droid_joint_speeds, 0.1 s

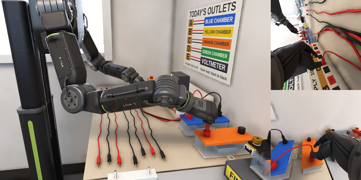R joints 9 17 28 91 44 -57 9, 555 -405 139, 43 49 -76, 84 -52 14, 9, tips 13 24 104, 13 55 106, 5 36 62, -8 33 55, -18 33 50. L joints 17 28 -56 100 9 -25 -44, 496 11 65, 83 -1 -56, 1 100 -1, 9, tips 13 -24 104, 13 -55 105, 5 -36 61, -8 -35 54, -18 -33 49. Torso joints 820. Base. Camera 234 -935 410, 15 94 -30, 99 -15 0

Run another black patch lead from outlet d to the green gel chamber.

[-0.16, 0.00, -0.18, 0.51, -0.62, -0.08, 0.09, 0.89, 0.000, 0.000, 0.000, 0.000, 0.000, 0.000, 0.000, 0.000, 0.000, 0.000, 0.000, 0.000, 0.000, 0.000, 0.000, -0.63, -0.03, 0.55, 0.60, -0.58, -0.53, 0.36, 0.89, 0.000, 0.000, 0.000, 0.000, 0.000, 0.000, 0.000, 0.000, 0.000, 0.000, 0.010, 0.007, 0.000, 0.000, 0.000, 0.000, 0.000, 0.000, 0.00]
